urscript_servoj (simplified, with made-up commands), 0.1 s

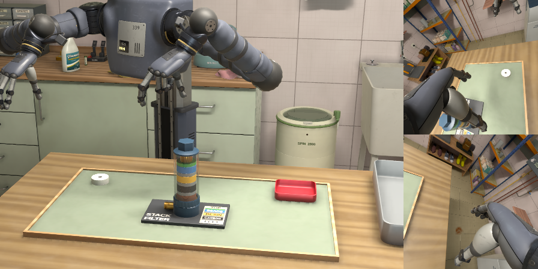R joints 81 15 -72 92 -134 94 -112, 594 8 241, 0 0 -100, 100 0 0, 96, tips 15 -12 123, 21 106 124, 4 106 125, -13 107 122, -28 104 102. L joints 23 70 9 107 91 -92 -5, 453 407 285, -8 -10 -99, -89 45 2, 96, tips 15 12 123, 23 -106 124, 6 -106 125, -10 -40 66, -21 -39 60. Torso joints 746. Base. Camera 1605 1353 693, -77 -55 -33, -58 81 0
right: servoj([1.4180, 0.2552, -1.2513, 1.6040, -2.3368, 1.6425, -1.9506])
right: rq_move(0)
right: set_thumb([0.015, -0.012, 0.123])
right: set_index([0.021, 0.106, 0.124])
right: set_middle([0.004, 0.106, 0.125])
right: set_ring([-0.013, 0.107, 0.122])
right: set_little([-0.028, 0.104, 0.102])
left: servoj([0.3963, 1.2135, 0.1578, 1.8603, 1.5864, -1.5984, -0.0824])
left: rq_move(0)
left: set_thumb([0.015, 0.012, 0.123])
left: set_index([0.023, -0.106, 0.124])
left: set_middle([0.006, -0.106, 0.125])
left: set_ring([-0.010, -0.040, 0.066])
left: set_little([-0.021, -0.039, 0.060])
set_torso([0.746])
set_base([0.000, 0.000, 0.0000])

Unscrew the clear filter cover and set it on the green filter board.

right: servoj([1.4185, 0.2551, -1.2505, 1.6036, -2.3358, 1.6426, -1.9511])
left: servoj([0.5632, 1.2255, -0.0411, 1.7928, 1.6383, -1.5687, -0.1496])
left: set_ring([-0.010, -0.041, 0.066])
left: set_little([-0.020, -0.039, 0.060])
set_base([0.000, 0.000, 0.0001])
